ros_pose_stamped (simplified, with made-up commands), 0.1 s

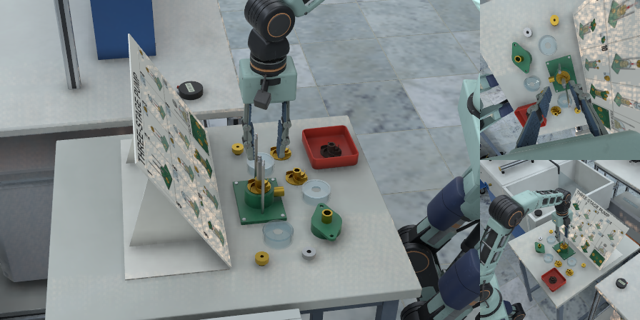R 514 201 140, 1 -3 -100, 98 20 0, 45. Base. Camera 466 1402 1059, 6 -78 -62, -100 -8 0
pose: {position: {x: 0.5140, y: 0.2007, z: 0.1404}, orientation: {x: 0.632, y: 0.775, z: -0.008, w: 0.013}}
gripper: {position: 0.0449}
base: {forward: 0.0000, left: 0.0000, turn_left: 0.000}

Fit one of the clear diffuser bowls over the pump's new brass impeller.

pose: {position: {x: 0.4799, y: 0.1931, z: 0.1584}, orientation: {x: 0.631, y: 0.776, z: -0.002, w: 0.000}}
gripper: {position: 0.0532}
base: {forward: 0.0001, left: 0.0001, turn_left: 0.000}
